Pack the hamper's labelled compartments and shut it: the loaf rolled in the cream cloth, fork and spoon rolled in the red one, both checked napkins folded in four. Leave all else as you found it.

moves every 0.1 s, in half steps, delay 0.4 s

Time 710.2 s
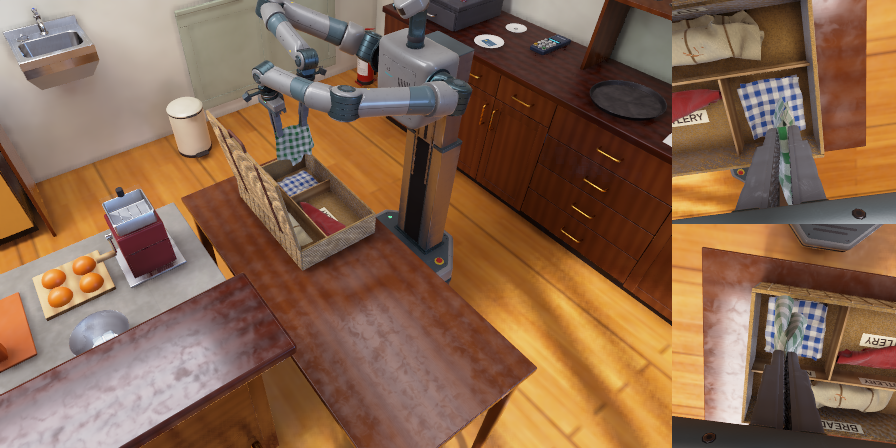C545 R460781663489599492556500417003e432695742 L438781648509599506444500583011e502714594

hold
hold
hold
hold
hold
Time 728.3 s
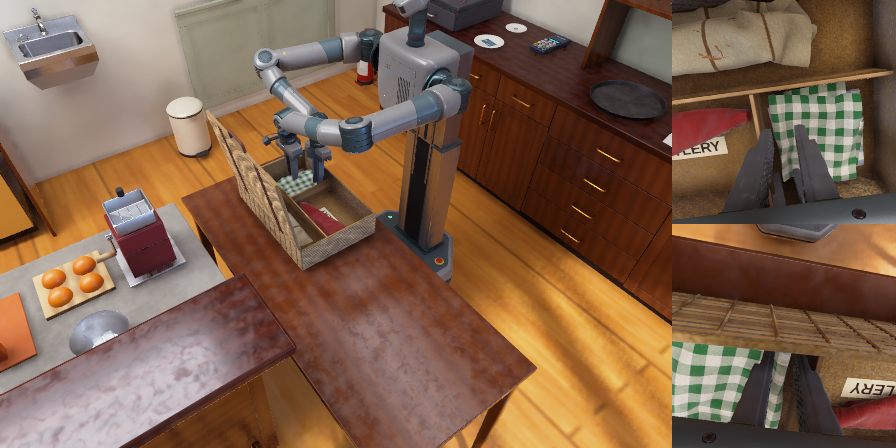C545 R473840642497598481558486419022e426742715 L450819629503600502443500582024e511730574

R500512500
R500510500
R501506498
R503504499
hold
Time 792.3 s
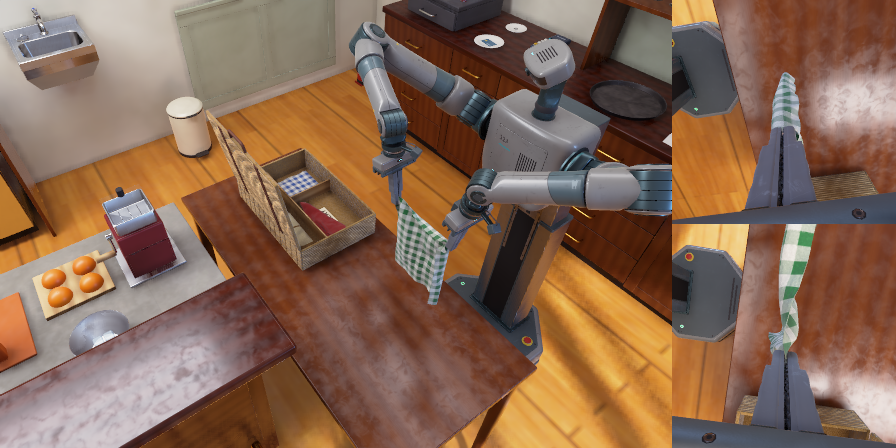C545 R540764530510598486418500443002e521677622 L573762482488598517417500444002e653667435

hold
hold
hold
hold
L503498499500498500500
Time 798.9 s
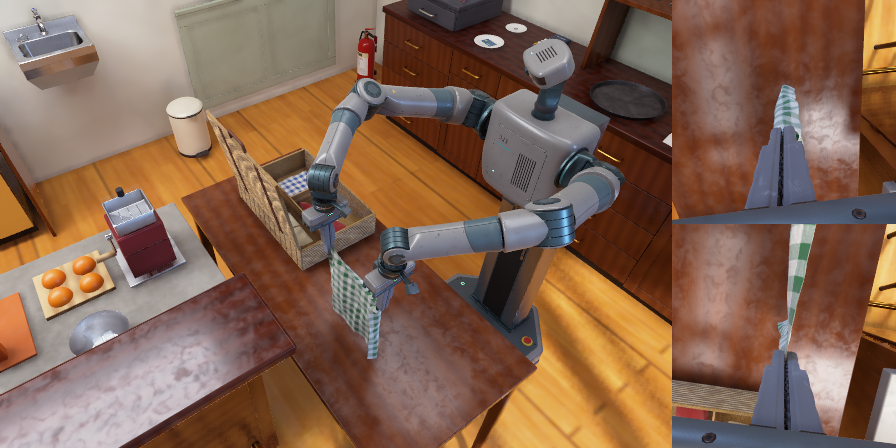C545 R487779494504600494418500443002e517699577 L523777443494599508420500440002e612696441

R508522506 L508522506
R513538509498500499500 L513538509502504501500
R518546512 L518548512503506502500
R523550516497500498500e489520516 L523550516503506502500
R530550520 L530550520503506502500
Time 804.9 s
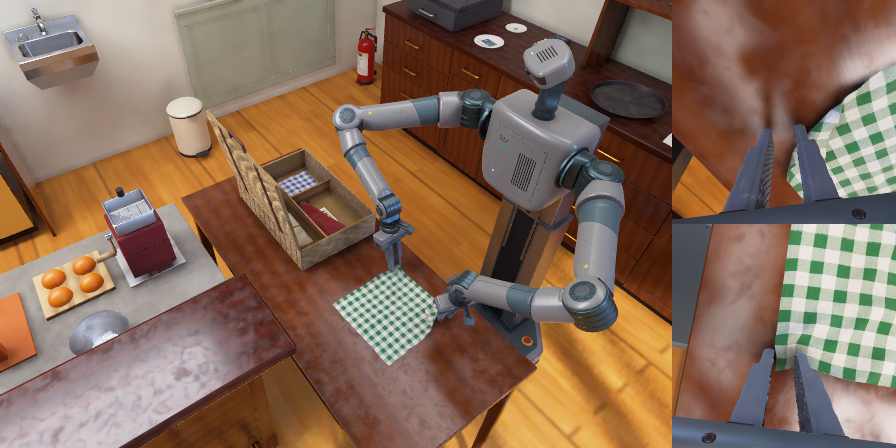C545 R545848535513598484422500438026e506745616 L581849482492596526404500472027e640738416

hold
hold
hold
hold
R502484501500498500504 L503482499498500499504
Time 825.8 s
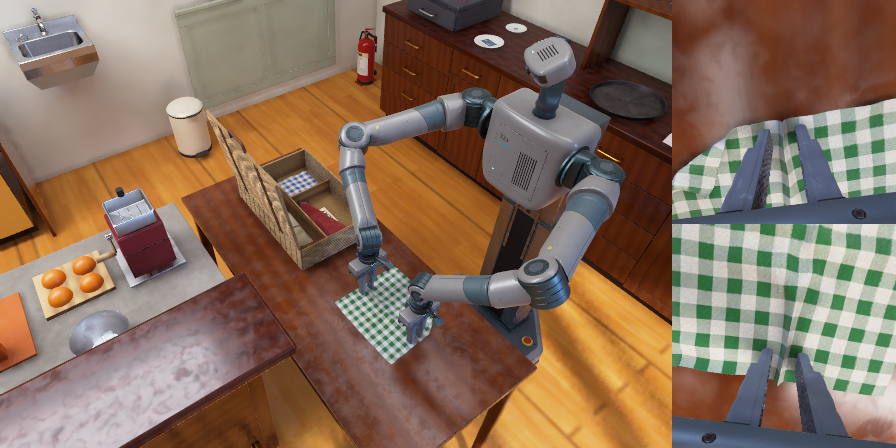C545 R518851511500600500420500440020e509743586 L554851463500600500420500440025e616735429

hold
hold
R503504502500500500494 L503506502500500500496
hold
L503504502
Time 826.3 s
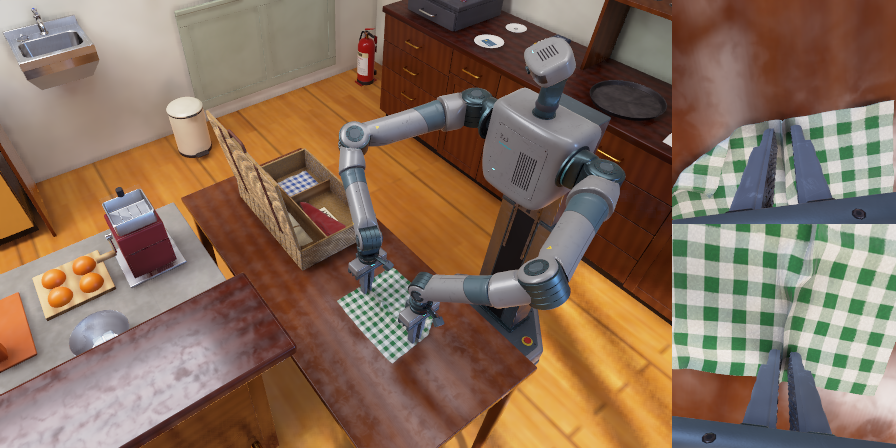C545 R518851511500600500420500440020e509743586 L554851462500600500420500440017e616735429

R503504502498500499497
hold
hold
R501504503500500500495 L502504501500500500494
R501504503500500500495 L503504499500500500494
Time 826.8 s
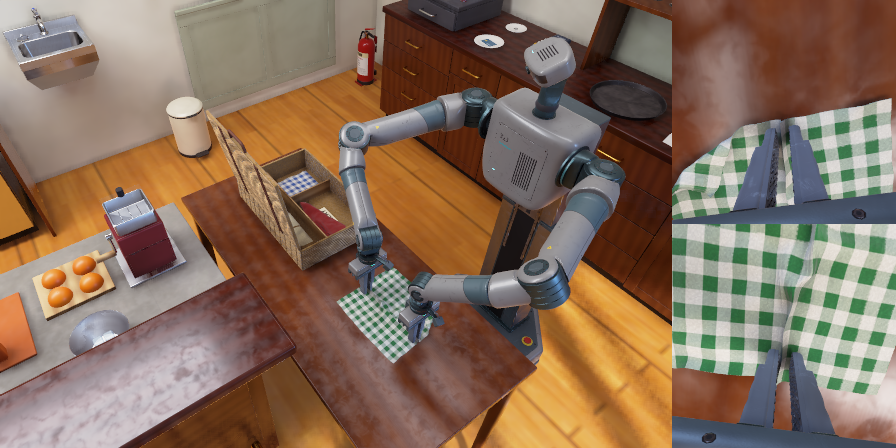C545 R518851511499600500420500440013e509743586 L554851463500600500420500440013e616735429

L502504501500500500494
hold
hold
L503506502
hold
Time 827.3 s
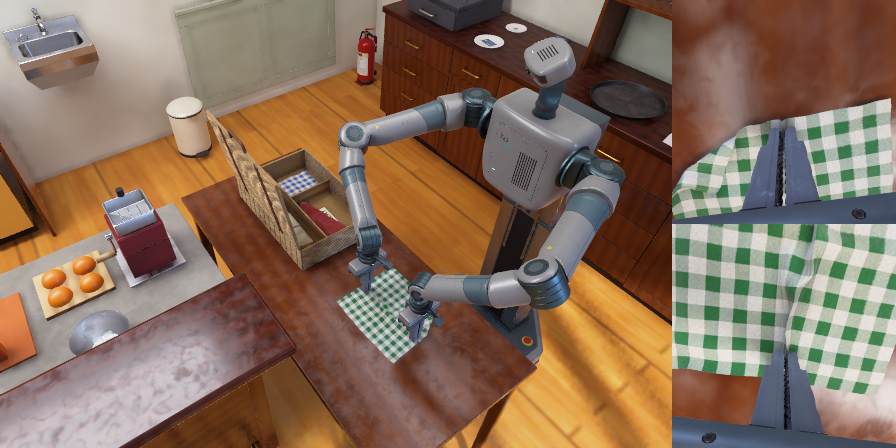C545 R518851511500600500420500440002e509744586 L554851463500600500420500440005e616735429

hold
L504504501
hold
hold
hold
L502506501
hold
hold
L503504502
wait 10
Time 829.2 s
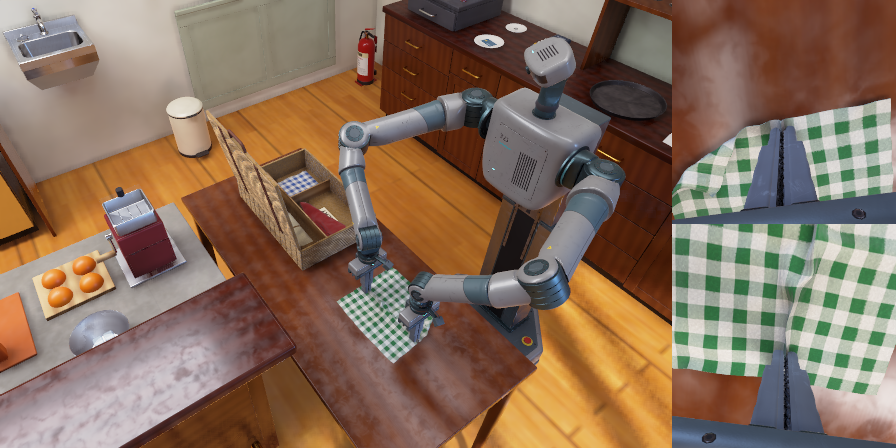C545 R518851511500600499420500440002e509744586 L554851463500600499420500440003e616735429

hold
L502506501
hold
hold
L503504502
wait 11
L502506501
hold
hold
L503504502
hold
hold
hold
hold
hold
hold
hold
hold
R501500503 L502502501
R501496503 L502498501
R502492501 L502492501
R503486502 L503486502
R503480502 L503480502
R503480502 L504478501
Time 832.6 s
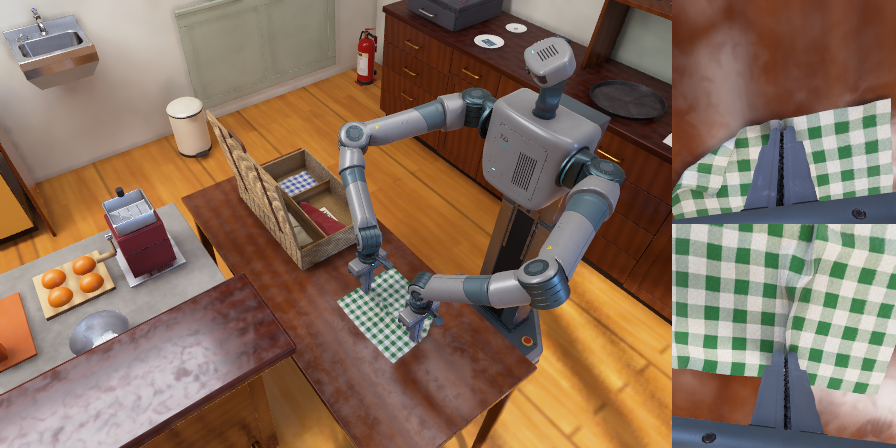C545 R518851511500600500420500440002e509744586 L554851463500600499420500440003e616735429

R502484501 L502482501
R502488501 L502488501
hold
hold
hold
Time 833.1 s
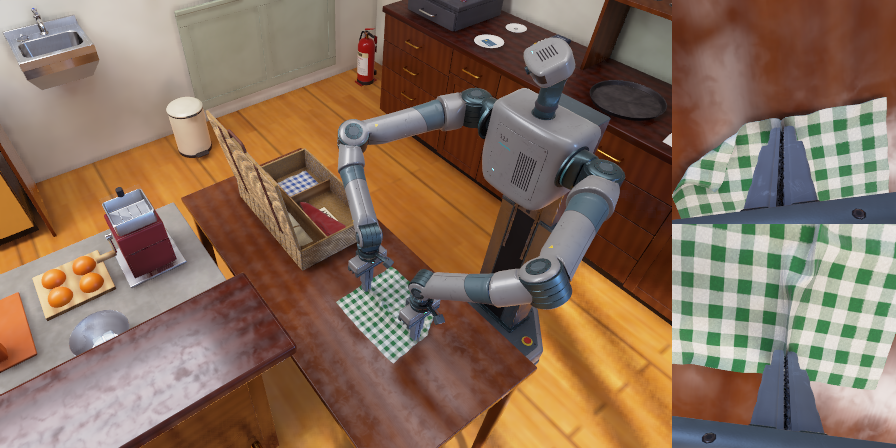C545 R518848511500600499420499440002e509742587 L554848462500600500420500440003e617733429

R502488501 L502488501
R501476503 L502476501502500501500
R501462503 L499462502
R498452503500502500500 L498452503502502501500
R496446502498502499500 L493444503
R496444502e497468508 L493444503e500486500
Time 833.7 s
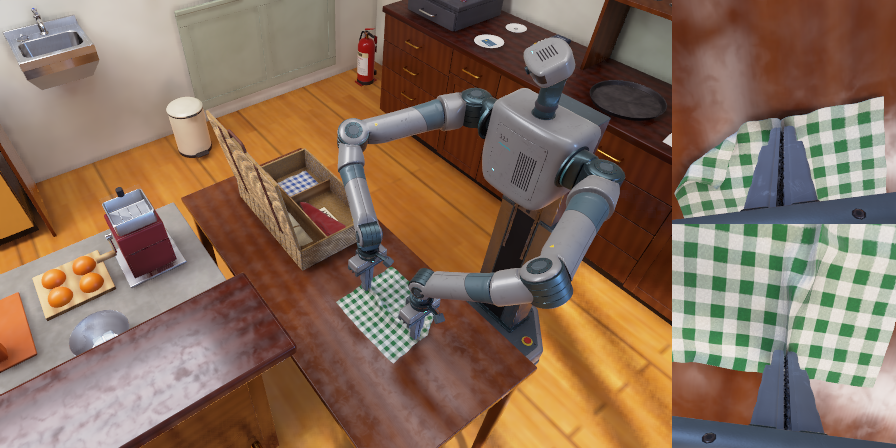C545 R518846511500600500420500440002e508741587 L554847463500600500420500440003e617732428

R495444504 L490444500502502501500e502468501
R493442503499502497500 L491444499e502470501
R493444503 L489444498502502501500e501468503
R490444500498502499500 L488444499502502501500
R487446501498502499500 L486446500502502501500
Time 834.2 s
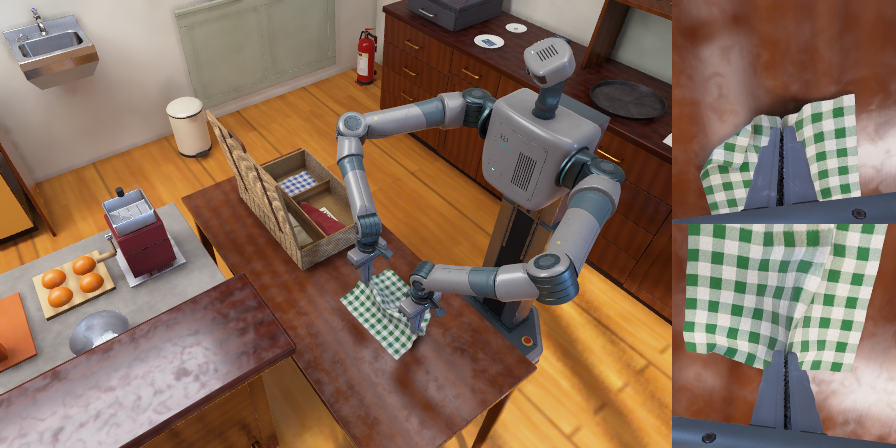C545 R517837511500600499420500440002e508736590 L553837463499600501420500441003e619727427

R486446500497502498500 L482446497503502502500
R481450499 L478448497
R478450497497502498500 L475450495503502502500
R473454493 L472454491
R471458490 L467458487
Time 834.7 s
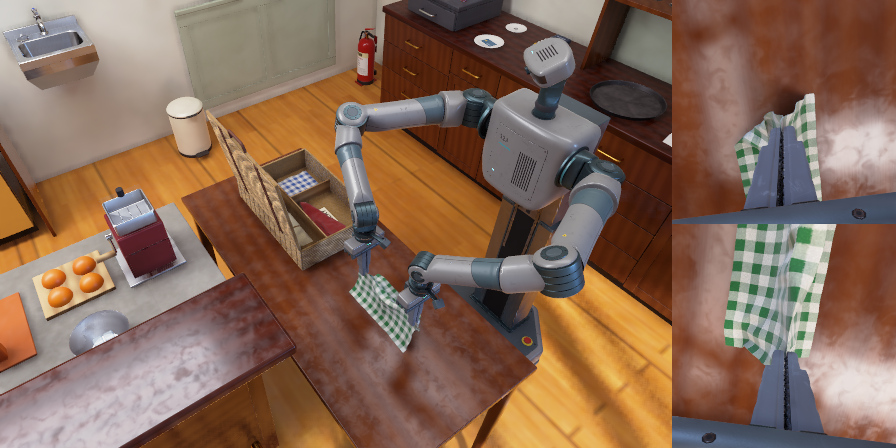C545 R514825511501600498419500441002e507729593 L550825462499600502419500442003e620720427

R467466484 L463466484502500501500
R462472481500502500500e505492479 L460472480
R460478477e506494477 L457478478
R460482477e507496473 L458482476499502502500
R465486481 L464488478
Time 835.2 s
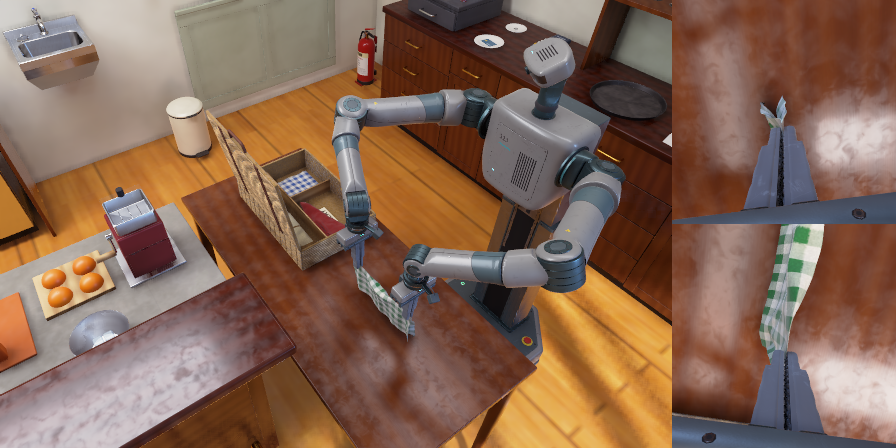C545 R509815510503600496418500442002e507725595 L544815461497600504418500443003e620716428

R474492485499500502500 L474492485
R487494491 L486494493
L495496497
hold
hold
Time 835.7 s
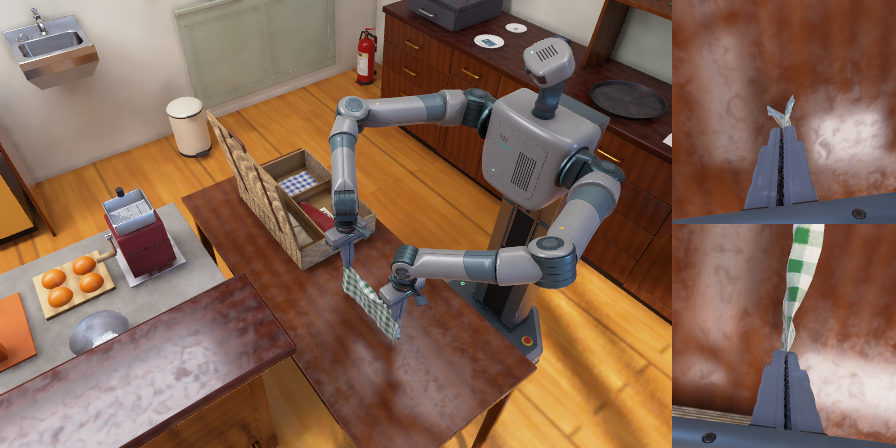C545 R501811506503600496418501443002e508723591 L535811456497600504418500443003e616717431

hold
hold
hold
hold
R502498501
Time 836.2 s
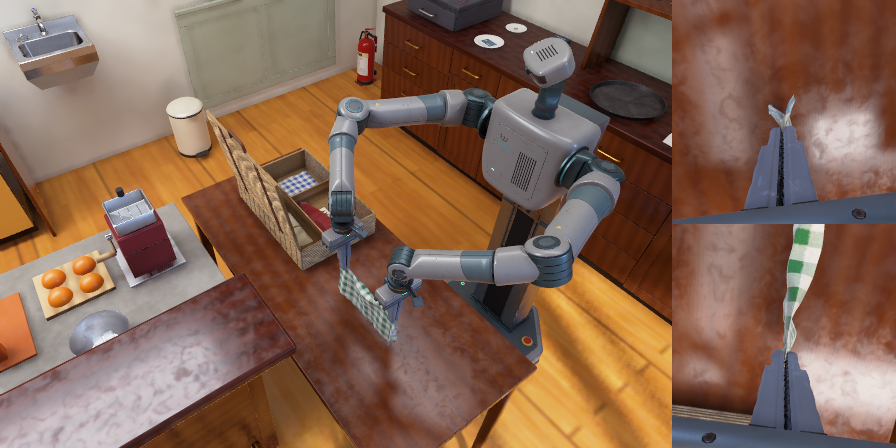C545 R499810504503600496418500443002e508723590 L533811455497600504418500443003e614717432

hold
hold
hold
hold
hold
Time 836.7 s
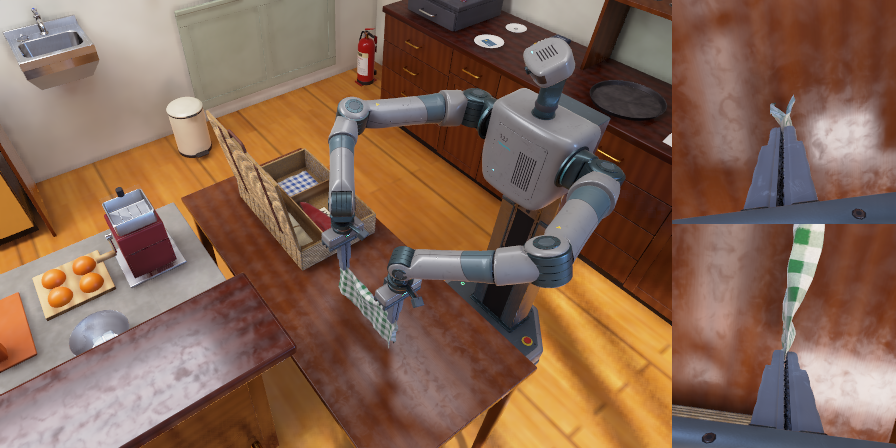C545 R499810504503600496418500443002e508723590 L533811454497600504418500443003e614717432

R505506503 L505506503
R508516506498500499500 L508516506502500501500
R513528509 L513528509
R518534512 L516534511
R523538513497500498500 L521538515503500502500
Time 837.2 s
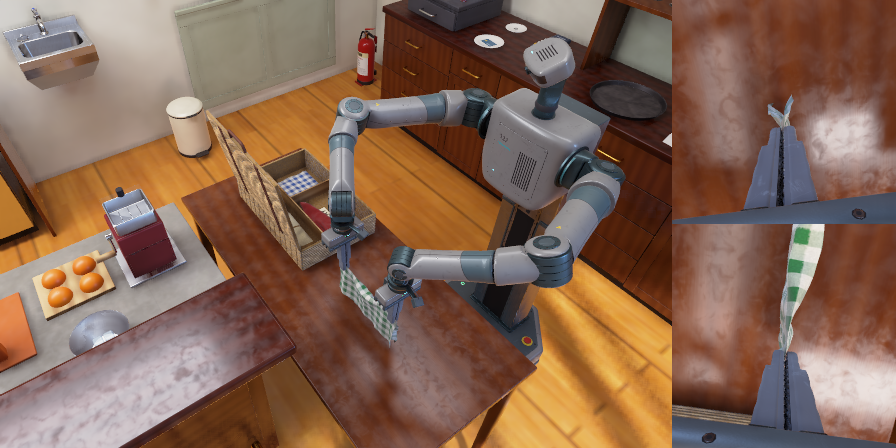C545 R498810504503600496418500443002e508723590 L533811454497600504418500443003e614717432

R525538517 L525538517
R528534519497500498500 L528536519503500502500
R531532519497500498500 L530532520503500502500
R531532522497500498500 L531530522503500502500
R533530523497500498500 L533530523503500502500
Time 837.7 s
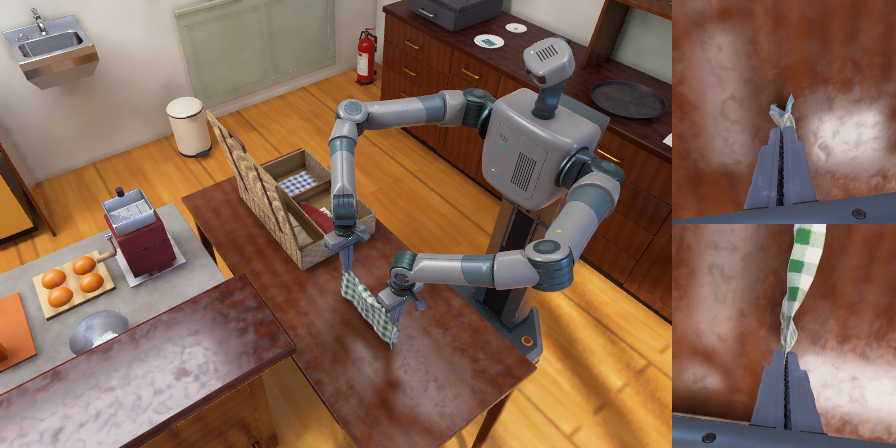C545 R500815506503600495418500443002e507726592 L535816456496600505418500443003e615720430

R534528521497500498500e497514518 L532530524503500502500
R533528523497500498500e496514512 L533530523503502502500
R532530520498500496500 L531530522504502501500
R532532520498500496500 L531530522503502502500
R532532520497500498500 L531530522505502503500e510514492
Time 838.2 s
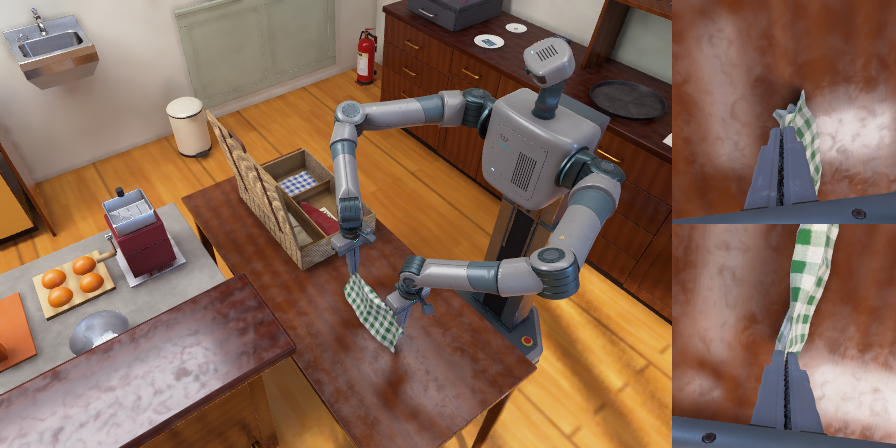C545 R507824510505600492418500443002e506731597 L541824460495600507418500443003e619723428

R531532522497500498500 L531532522505504503500e510516492
R531530522495500497500 L531530522e510520492
R531530522 L533532523504504501500e510526492
R531530522497500498500 L531530522503502502500e510524492
R532530520497500498500 L531530522503502502500e509524494
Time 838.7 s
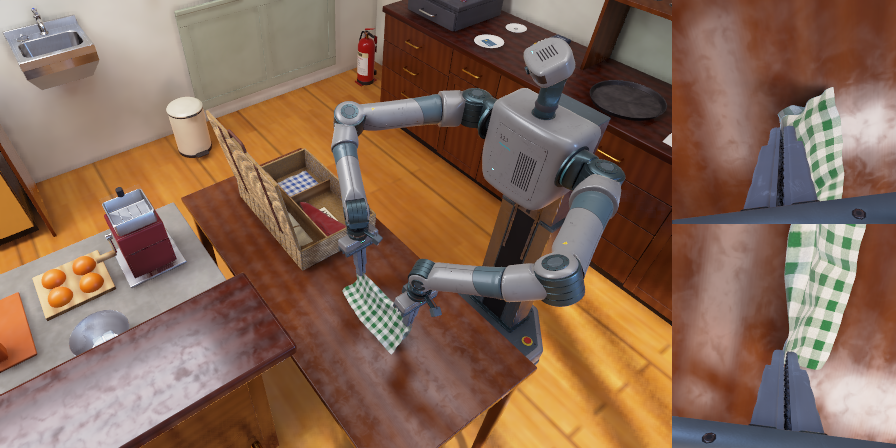C545 R513831514507599490418500443002e506734601 L547831465493599510417500444003e622726425

R533530523497500498500 L531530522503502502500e509520494
R533530523497500498500 L533530523503504502500
R533528523497500498500 L531528522
R533528523 L533528523503504502500
R534528521497500498500 L533528523
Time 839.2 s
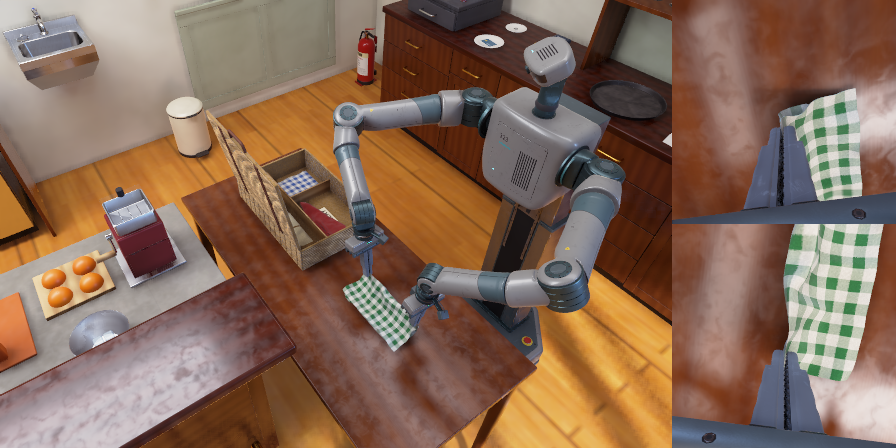C545 R520838518509599487418500443002e505737605 L554838469492599513416500446003e624730423

R534528521 L533528523503504502500
R529522518 L528522519
R521516515498500499500 L521516515
R513508509 L513508509
hold
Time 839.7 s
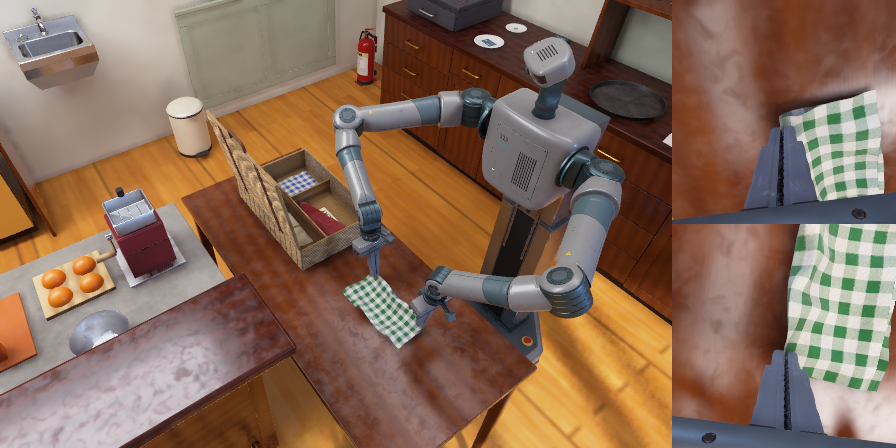C545 R526844523510598485418500443002e505742609 L560845474491598515415500448003e627734422

hold
hold
R507500505500500500507 L508500506500502500507
R512502508500500500512 L513502509500504500512
R516502511e500500500 L519504511500504500500
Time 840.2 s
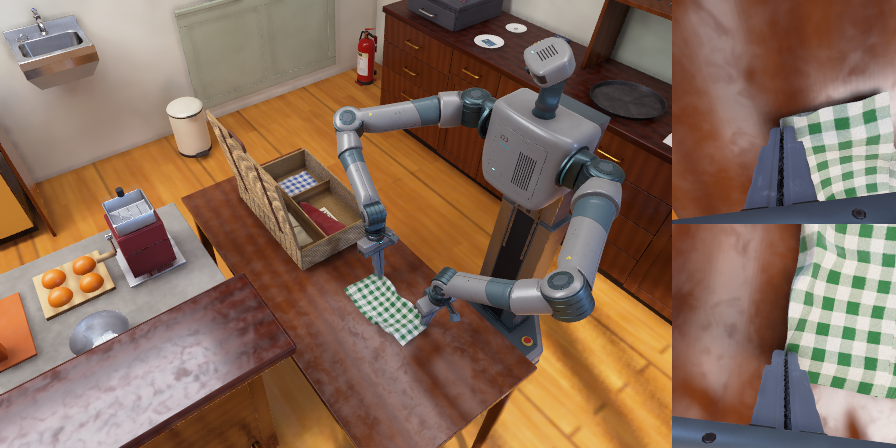C545 R530848526511598484418500443002e506745611 L564848476490598516414500449003e628736421

R518502512500500500504e500498500 L519502511500506500503e508514496
R518500512 L518500510500506500500
R519500511500500500503 L518500512500508500504
R519500511 L518500512500508500500
R518500512500500500503 L517500514500508500503
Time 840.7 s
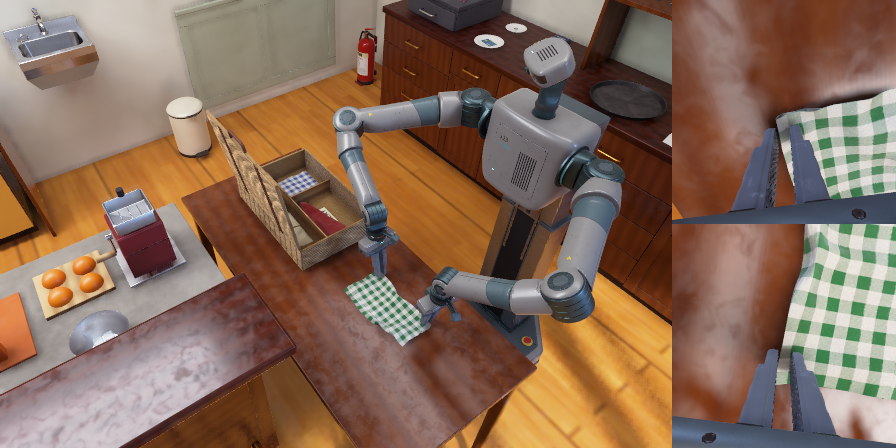C545 R532848527511598484418500443014e506745612 L566849478490598516413500450015e628737421

R518498512 L518500512500508500500
R518498512 L518498512500508500500
L513498509
hold
hold
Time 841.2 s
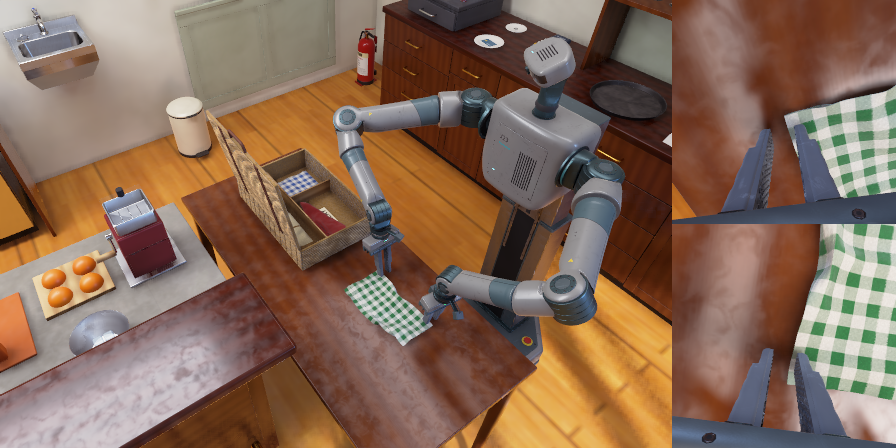C545 R535849529511598484418500443024e506745613 L569849480491598517411500455025e630738421

hold
R502484501502498501505 L503484499500504500505
R501466503503496502513 L501466498498508499513
R501444503504488505500 L499446494496512499500
R499432502505482506500e496452488 L494432488492514497500e491446506
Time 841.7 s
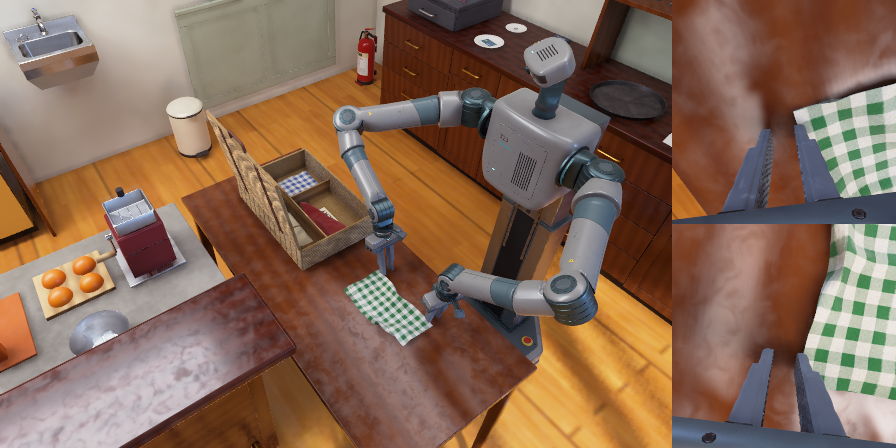C545 R537849530511598484418500443024e506746614 L571849481492598517409500458025e630738420

R497428501505478506500e496444481 L485428480492516497500e489442505
R493432495507474507505 L474430470489518498505
R491440492507474507500 L463438465491516499500
R489446488507474507500 L457446460492516497500
R487454486507476507500 L453454455492514497500
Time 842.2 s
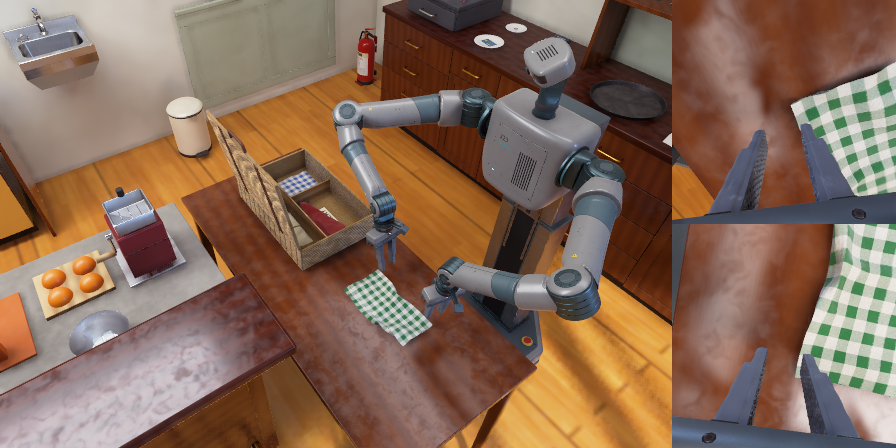C545 R537840531509599487422499437037e505740613 L570840480494599515406500465038e630733420

R486460485508478506504 L447460454492512497504
R487468484507480505500 L445468453492512497500
R487474484507482505500 L445476453493512500500
R487482486504486505500 L452482460493510500500
R491488489502488504500 L463488469
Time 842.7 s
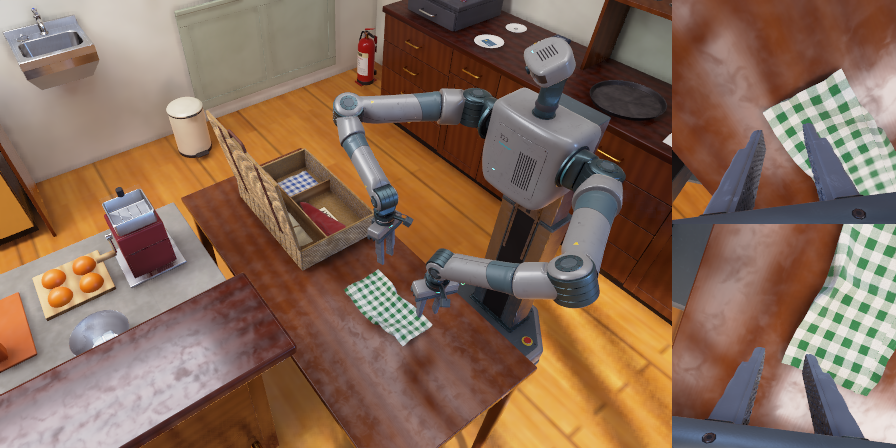C545 R534828529506600494435499424047e505730608 L562828472497600510403500476047e627723422

L478492482
hold
hold
hold
R502498497501494503500 L500498500500504500500
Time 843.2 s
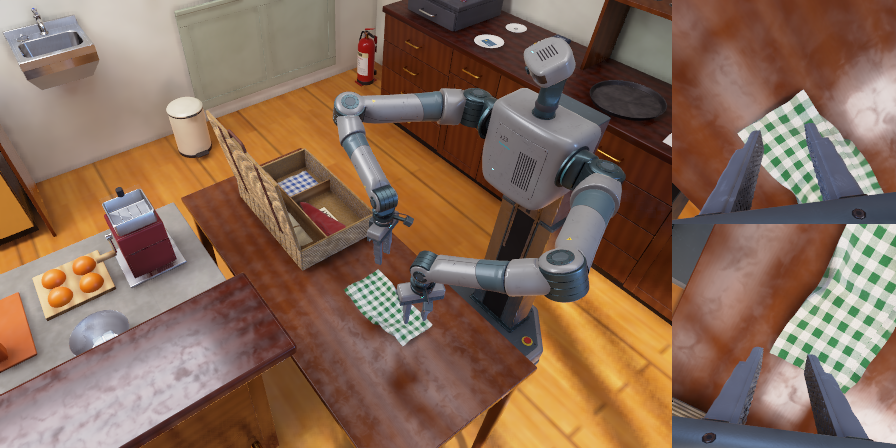C545 R531824525503600498445500417046e506726603 L551824463499600505401500483047e622722425

R505498493502486504500 L497498498500508500500
R506500487503474507500 L492498494500512500500
R507500483502466508500e505494465 L490498490497514501500
R508502478502462508500e507494459 L488498489497516501500
R510504478502460508500e508492457 L487498491497518501500
R510506478502460508500e507500461 L485500490500518500500
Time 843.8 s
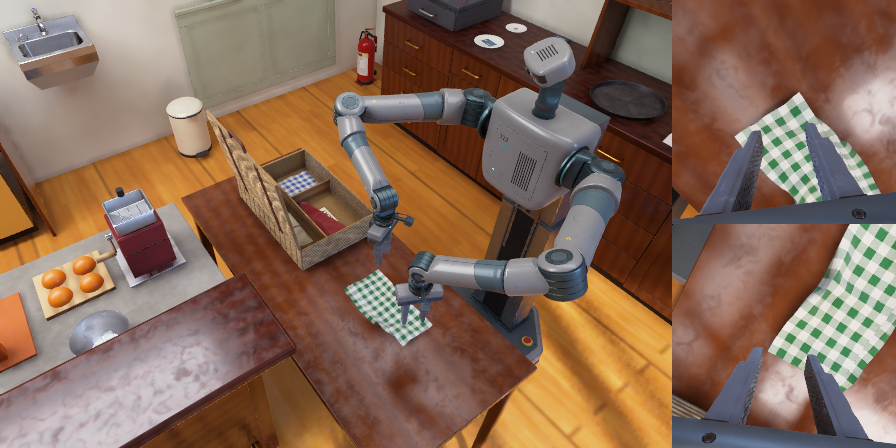C545 R531824525502600498448500415046e506726602 L550824462499600505401500485047e622722426

R510506475502460508500e508502460 L484498489500518500500e483508510
R511506474502460508500 L484498489500518500500e486504510
R512508472502462508500 L484496489499518502500
R512510472502460508500 L484498489497518501500
R513510470502460508500 L484498489497518501500
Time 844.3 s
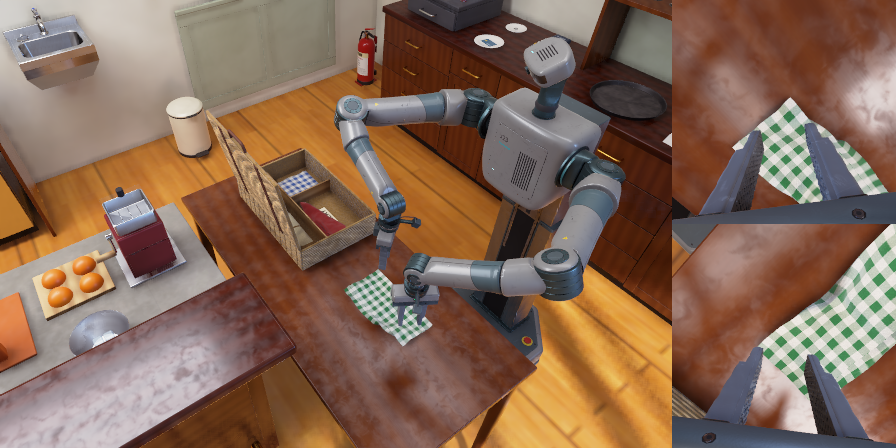C545 R533825520497600500473499404046e507724594 L547824460500600504400500497047e620723427

R513512467502460508500 L481498489499520502500
R515518464500460507500 L481498489500522500500
R518524459498460506500 L478498490500522500500
R521528456498460506500e515518454 L477498491500524500500
R519534455498460506500e517518451 L476498493500524500500
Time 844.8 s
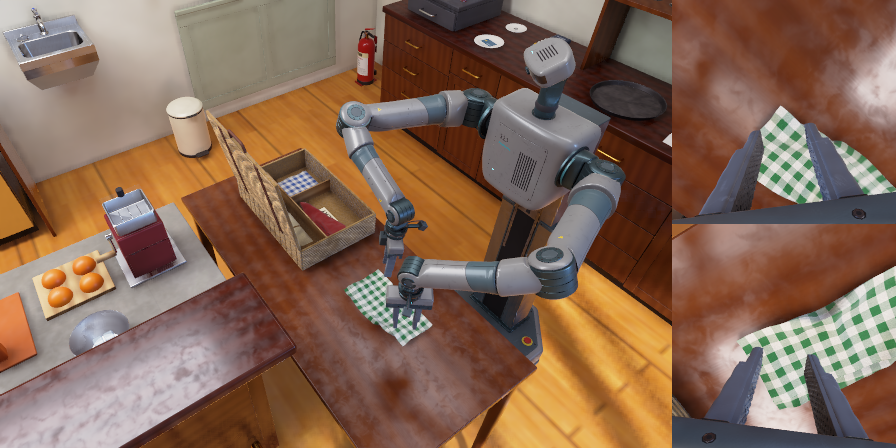C545 R535827515491600499499499400046e509725585 L543824457500600504400500509047e617723429

R519538455498460506500 L476498493499524502500
R519542462497460505500 L475498495499524502500
R517546468497462505500 L476498496499524502500
R516552477498470503500 L476498500500524500500
R515556486499480502500 L475498505500526500500
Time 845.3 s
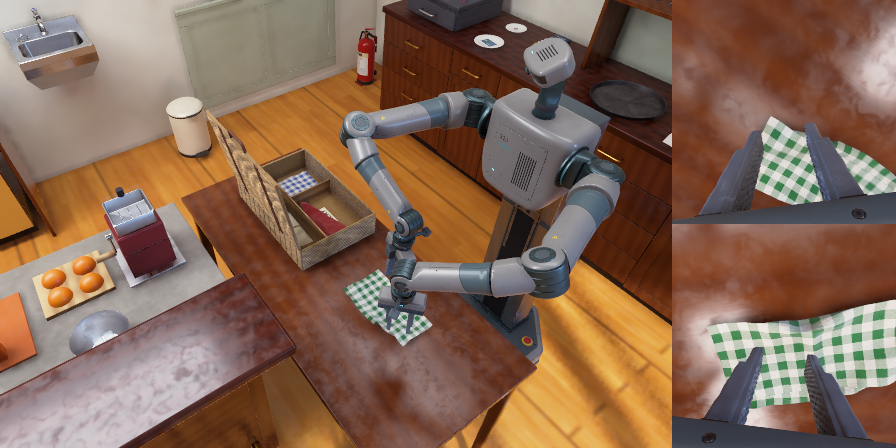C545 R538832505487599496532500405046e512728576 L538824455501600504404500527047e614726431

R512550494499488502500 L479498505500522500500
R508538498 L485498504499516502500
R504522501500496500500
L498496503499504502500
hold
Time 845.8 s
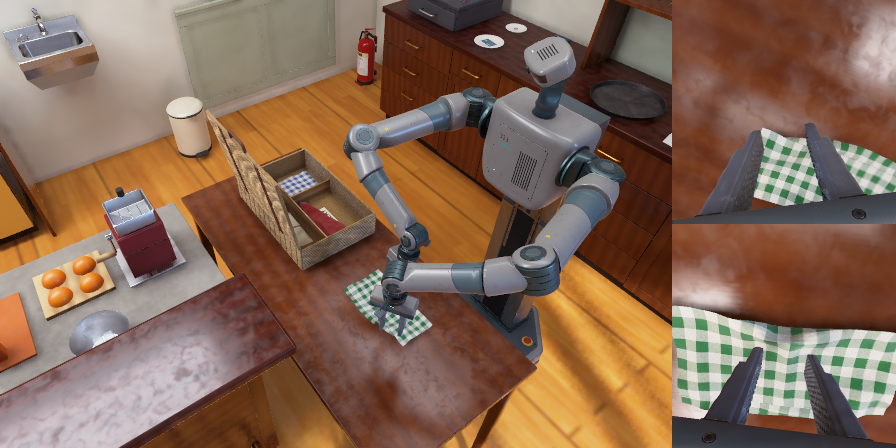C545 R542843498485599491554500416046e515735569 L532824454502600504410500544047e610728434

hold
L502498501
hold
R507498505
R512500508
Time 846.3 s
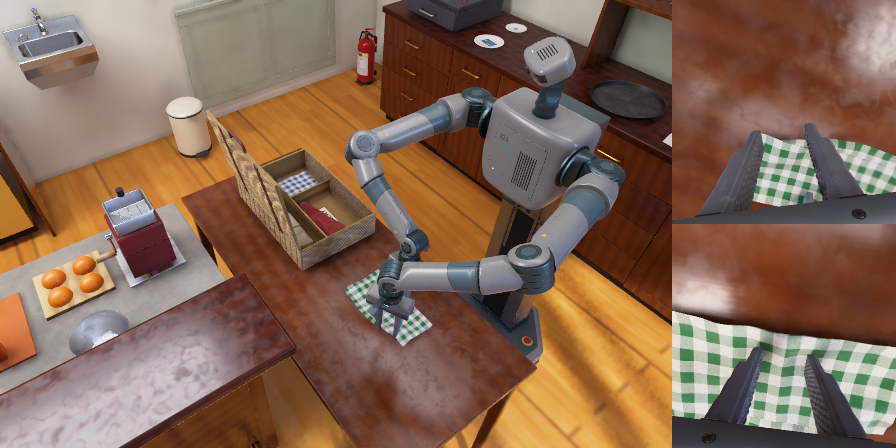C545 R542848498486599491557500418046e515739568 L530824454501600503414499551047e608728435

R516502511e500502500
R517502514e500504500
R519502515e500504500
R521502515e500504500
R516500511e500504500
R512500508e500502500
Re500502500
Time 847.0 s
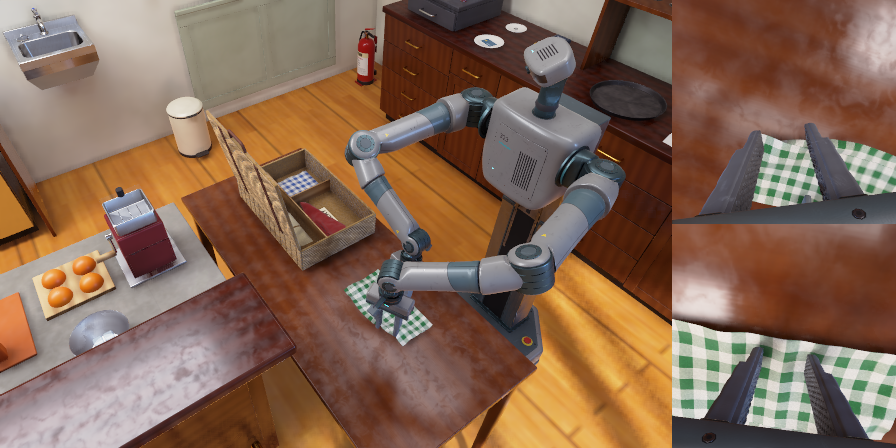C545 R544849499486599490557500418046e515739568 L530824454501600503414499551047e608728435

L502498501
hold
hold
hold
hold
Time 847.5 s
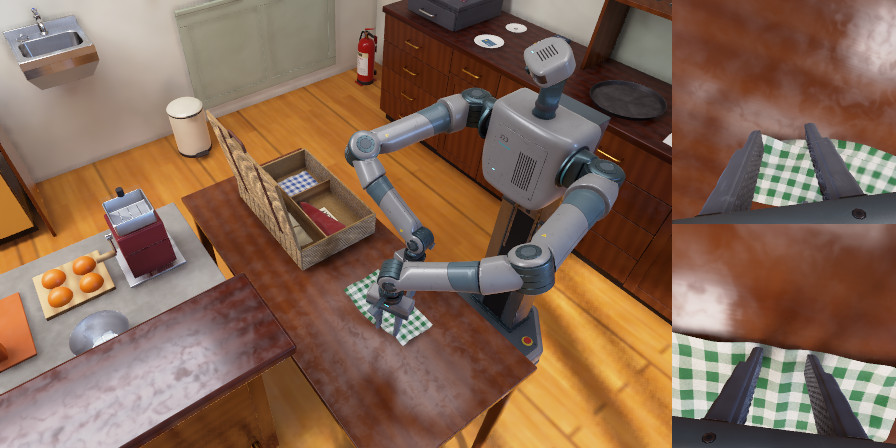C545 R547849501486599490557500418046e515739568 L530824454501600503414499551047e609728435

R502500501
R502502501
hold
R499502502
R501502503
R504502508
R508504513
R512504518
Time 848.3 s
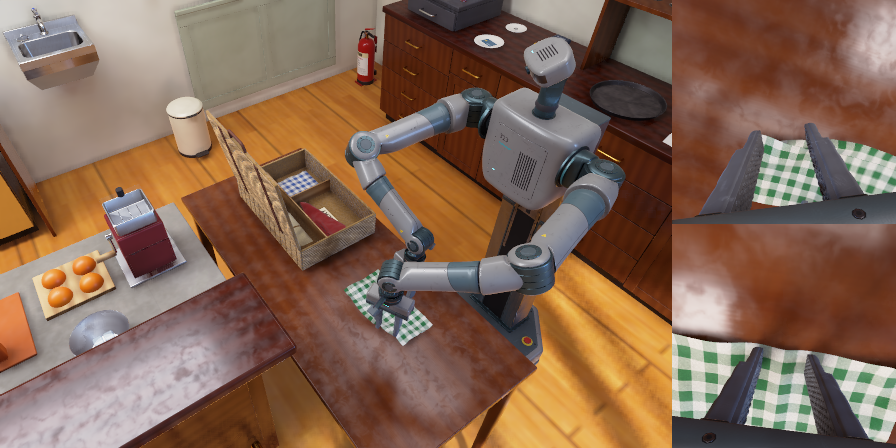C545 R547850501486599491557500418046e516740567 L530824454501600503414499551047e609728435

R514504522
R513504524
R513504524
R513506524
R513506524
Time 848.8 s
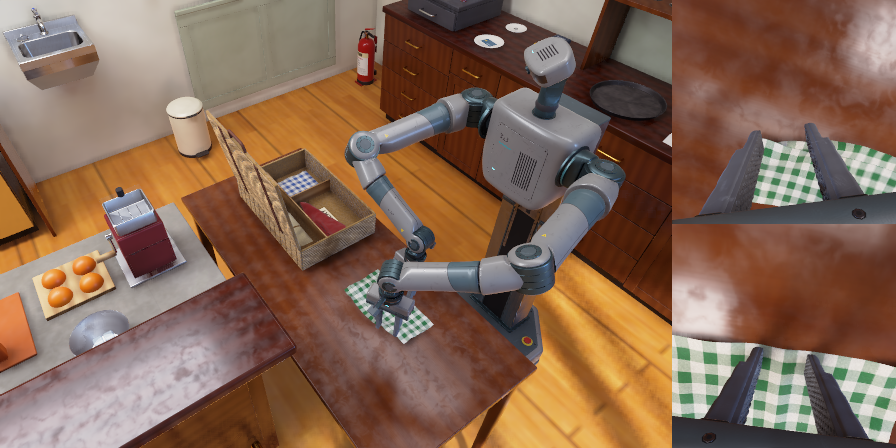C545 R548850503486598490557500418046e515740568 L530824454501600503414499551047e609728435

R516506523
R516506523
R515506525
R515506525
R513506524
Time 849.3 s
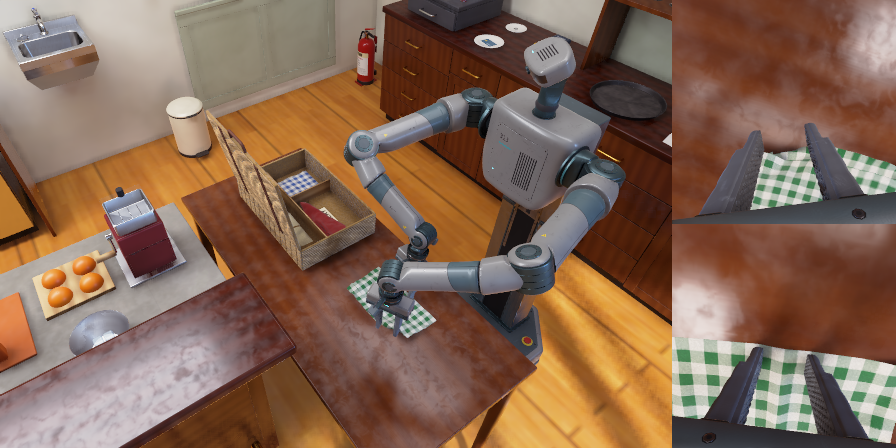C545 R551850507486598490557500418046e514741570 L530824454501600503414499551047e608728435

R515506525
R515506525
R515506525
R515506525
R513506524
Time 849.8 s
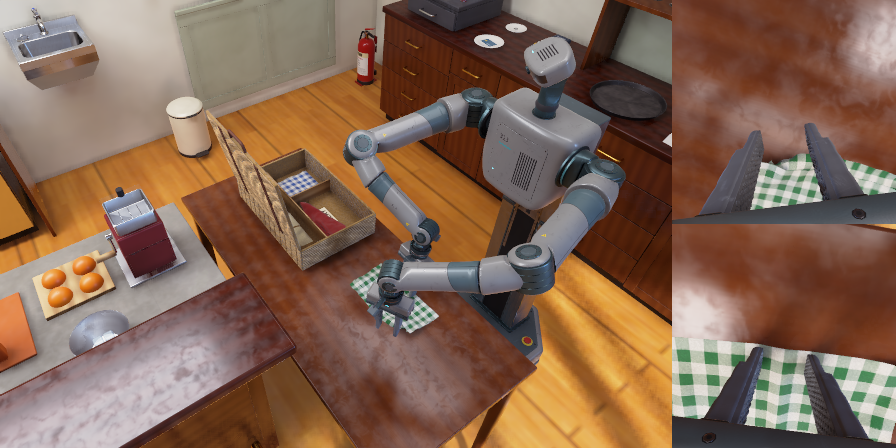C545 R553850511486598490557500418046e514741572 L530824454501600503414499551047e608728435

R516506523
R516506523
R516506523
R515506525
R515506525
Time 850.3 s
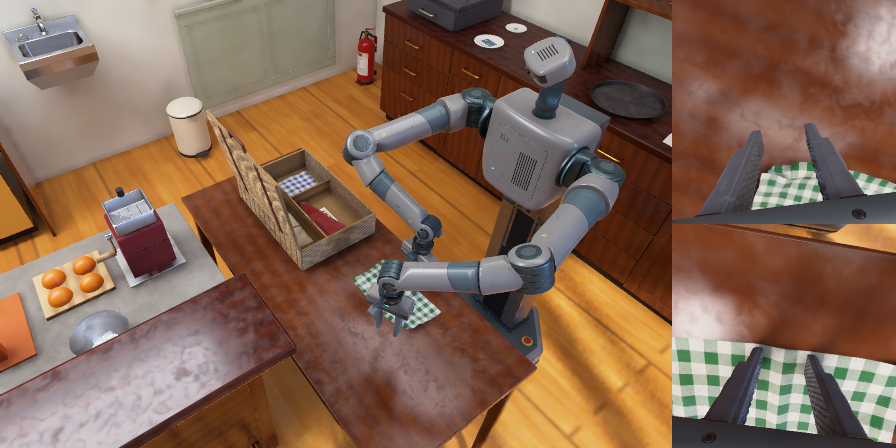C545 R556850515486598490557500418046e513742574 L530824454501600503414499551047e608728435

R513506524
hold
R506506512
hold
hold
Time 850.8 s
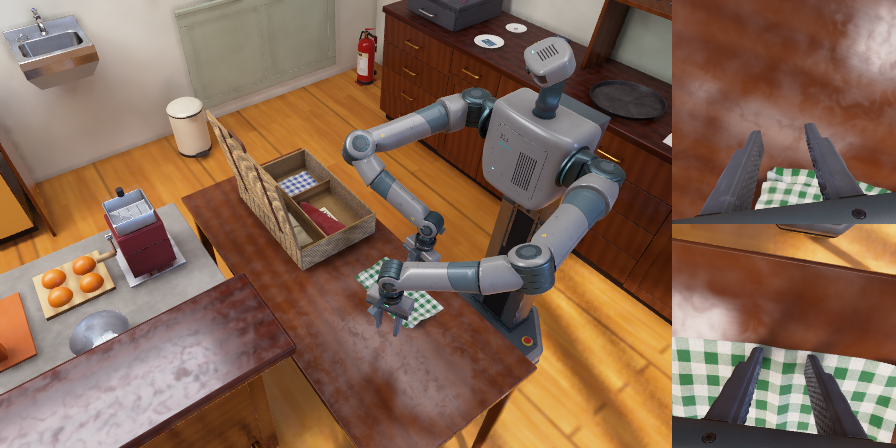C545 R559850519486598490557500418046e513744575 L530824454501600503414499551047e608728435

hold
L503500514500504500500
L502502528498508499500
L501506547498512499500
R502506504500500500500 L501510559500516500500
L501514569499518502500
